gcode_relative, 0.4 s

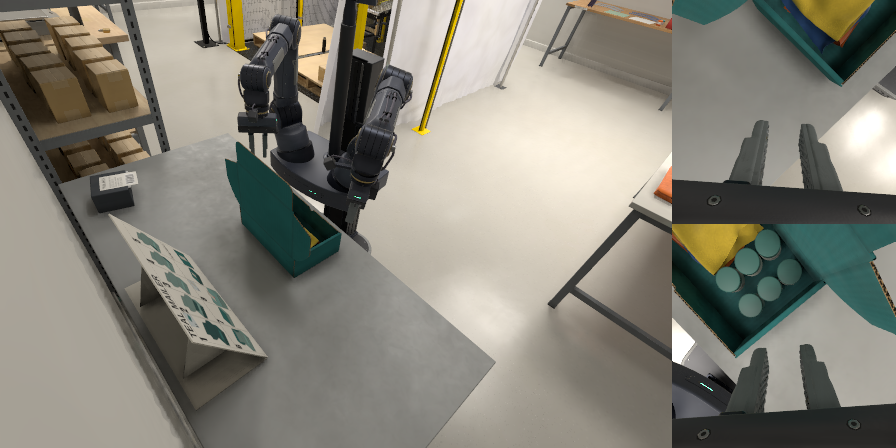R 421 27 249, 11 11 -99, 71 -70 1, 25. L 452 409 255, 5 -9 -99, -89 -46 0, 25. Base. Camera 1066 757 885, -61 -39 -69, -61 78 10

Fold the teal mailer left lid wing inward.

T1 G91 G1 X22.5 Y-29.7 Z20.8 A-0.3 B0.5 C13.0 S25.0
T2 G91 G1 X41.8 Y-23.6 Z16.6 A-1.1 B-0.6 C-14.6 S24.6
